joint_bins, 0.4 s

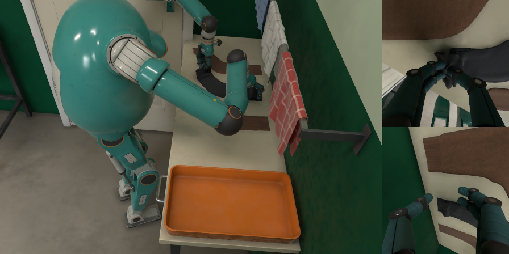R joints 53 52 -49 112 -135 86 86, 500 -201 864, 42 -3 -91, -83 40 -39, 49, tips 0 -34 145, 12 32 147, -12 32 147. L joints 81 44 -84 100 -102 80 -10, 430 116 824, 0 9 -100, 10 -99 -9, 0, tips 0 10 146, 12 -7 147, -12 -5 147. Torso joints 481. Base. Camera -163 -1037 1760, 29 62 -72, 92 -39 4

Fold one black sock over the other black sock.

128 128 128 128 128 128 128 98 128 128 128 128 128 128 128 128 128 144 108 120 114 136 147 137 0 128 128 128 128 128 128 128 128 128 128 128 128 128
